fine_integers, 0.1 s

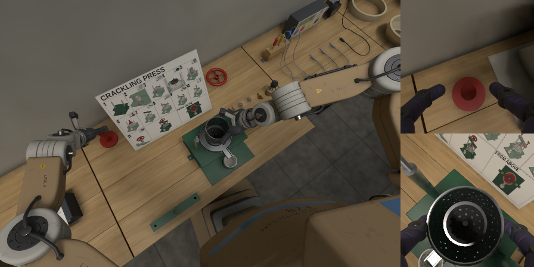R 426 6 189, 30 41 -86, 81 -58 0, 85, tips 0 -53 146, 0 48 147. L 607 470 133, 54 -6 -84, -10 -100 0, 57, tips 0 37 146, 0 -37 146. Base. Camera 208 169 855, 31 -13 -94, -34 -94 1
42583,611,18864,-25125,-12892,-6831,8505,0,-5349,14619,0,4816,14664,60736,46959,13251,29800,-1461,8781,5725,0,3704,14554,0,-3681,14646,0,0,0

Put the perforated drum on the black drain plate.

42612,547,17614,-25132,-12895,-6810,6999,0,-2833,14450,0,1201,13971,60727,46965,13267,29806,-1463,8784,5741,0,3722,14557,0,-3712,14650,1,3,3
